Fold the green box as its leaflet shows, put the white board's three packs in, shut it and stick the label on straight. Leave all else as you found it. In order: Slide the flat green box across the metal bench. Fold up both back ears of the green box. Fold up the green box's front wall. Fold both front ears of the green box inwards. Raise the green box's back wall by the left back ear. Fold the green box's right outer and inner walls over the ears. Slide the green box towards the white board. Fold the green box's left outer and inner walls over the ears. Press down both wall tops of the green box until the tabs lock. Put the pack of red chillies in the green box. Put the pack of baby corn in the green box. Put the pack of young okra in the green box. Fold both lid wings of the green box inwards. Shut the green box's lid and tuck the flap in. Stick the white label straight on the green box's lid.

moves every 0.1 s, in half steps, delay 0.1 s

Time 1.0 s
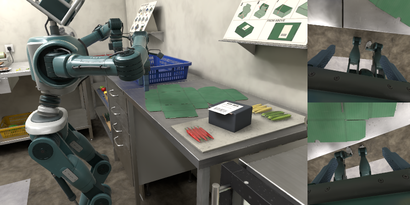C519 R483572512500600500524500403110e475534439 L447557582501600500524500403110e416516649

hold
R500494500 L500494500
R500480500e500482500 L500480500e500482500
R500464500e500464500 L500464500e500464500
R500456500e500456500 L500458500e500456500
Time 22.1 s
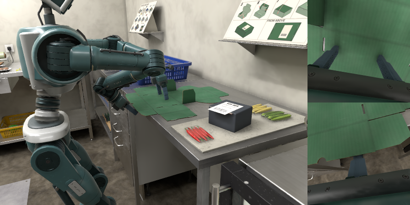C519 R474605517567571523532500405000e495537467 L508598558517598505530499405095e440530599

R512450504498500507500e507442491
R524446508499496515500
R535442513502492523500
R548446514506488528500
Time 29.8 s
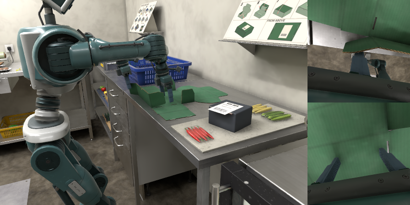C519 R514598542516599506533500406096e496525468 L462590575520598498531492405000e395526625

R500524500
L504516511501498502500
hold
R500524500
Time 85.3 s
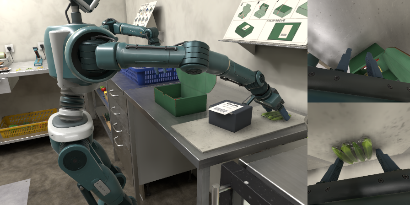C519 R622595469564574520470500596078e525528425 L506568568522597490588476459035e434507617

R498506501501500502497
hold
R499506503501500502497
hold
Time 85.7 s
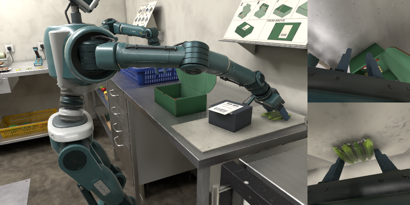C519 R622595469564574519471500596072e525528426 L506568568522597490588476459035e434507617

R499506503501500502497
hold
hold
R497504503501500502497
R497500503
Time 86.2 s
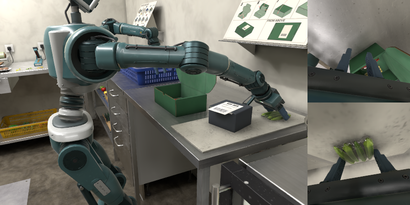C519 R622595469564574519471501596070e525528426 L506568568522597490588476459035e434507617

R499488503e499488498
R500456500e499470492 Le500502500
R500430500502500499497e496456484
R500446500502500499496e498468490
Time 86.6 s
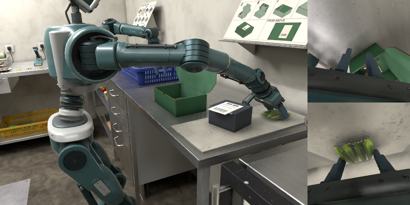C519 R622592469564575519471500596068e525525425 L507568568522597490588476459035e434507617

R500480500500500500508e498492494
R500500500498500501508e500500500
hold
hold
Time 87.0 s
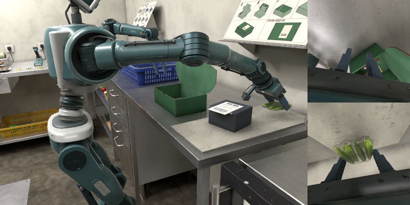C519 R622585469564575519471500596067e524521424 L507568568522597490588476459035e434508617

hold
hold
R455476500497498503500
R409452496495496508500e469448420
